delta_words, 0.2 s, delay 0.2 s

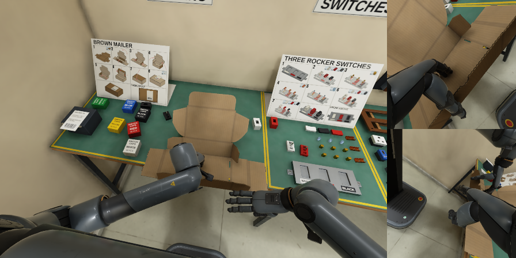R 222 653 147, 8 100 -2, -97 8 24, 75, tips 21 57 116, 33 143 96, 6 153 102, -22 144 97. L 0 662 298, -15 97 -20, -40 -24 -89, 96, tips 17 9 123, 29 -103 124, 6 -104 124, -18 -104 121. Base. Head 10 52. Camera 1514, 0 79 62, 100 0 0

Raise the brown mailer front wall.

R right 54 up 4 near 14 tipnear 2 ccw 1 tipright 5t500500500i500500500r500501499 L left 2 down 9 near 3 tipnear 2 tipleft 1 close 3t500497501i501500500m500501501r500500500 B500500500
